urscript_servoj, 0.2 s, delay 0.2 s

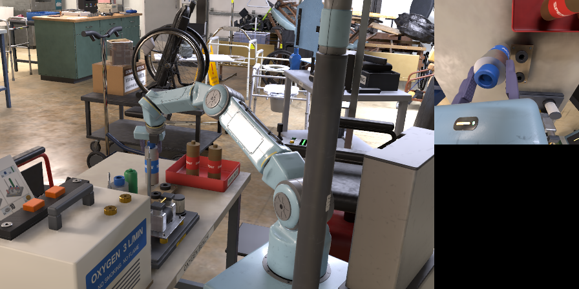R joints 23 64 30 49 -67 74 -137, 769 -207 152, 18 -28 -94, -84 -54 0, 48. Torso joints 500. Base. Camera -420 925 735, 59 -74 -32, -77 -64 4
servoj([0.4085, 1.1169, 0.5189, 0.8550, -1.1670, 1.2951, -2.3920])
rq_move(84)
set_torso([0.500])
set_base([0.000, 0.000, 0.0000])

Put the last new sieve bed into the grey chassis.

servoj([0.3954, 1.0170, 0.5184, 0.9920, -1.1550, 1.2789, -2.2989])
rq_move(117)
set_base([0.000, 0.000, 0.0001])
